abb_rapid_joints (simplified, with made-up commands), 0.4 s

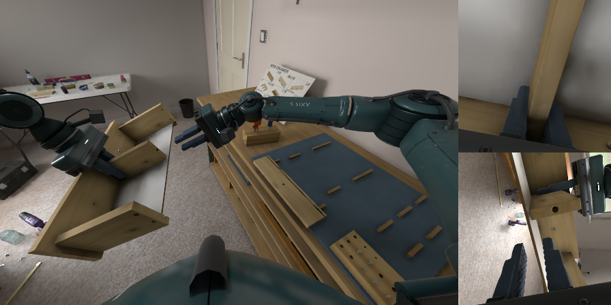R joints 93 28 -98 94 -34 34 -154, 461 90 280, -8 90 -42, -7 42 91, 20. L joints 101 73 -98 113 112 -72 -49, 418 258 230, 7 -43 -90, -99 -10 -3, 14. Torso joints 465. Base. Head -5 42. Camera 114 -8 550, 74 -6 -67, -9 -100 0
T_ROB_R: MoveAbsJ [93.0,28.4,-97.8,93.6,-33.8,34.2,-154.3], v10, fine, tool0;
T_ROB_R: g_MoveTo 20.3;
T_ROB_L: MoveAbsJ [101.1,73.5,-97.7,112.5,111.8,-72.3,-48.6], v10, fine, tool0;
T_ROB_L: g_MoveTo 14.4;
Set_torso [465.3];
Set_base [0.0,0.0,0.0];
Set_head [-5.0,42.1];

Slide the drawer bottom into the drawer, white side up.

T_ROB_R: MoveAbsJ [93.0,28.5,-97.8,93.8,-33.8,34.1,-154.4], v100, fine, tool0;
T_ROB_L: MoveAbsJ [101.3,73.6,-97.5,112.6,112.1,-72.5,-48.6], v80, fine, tool0;
T_ROB_L: g_MoveTo 0.3;
Set_base [-42.3,41.1,-4.5];
Set_head [-5.2,42.1];
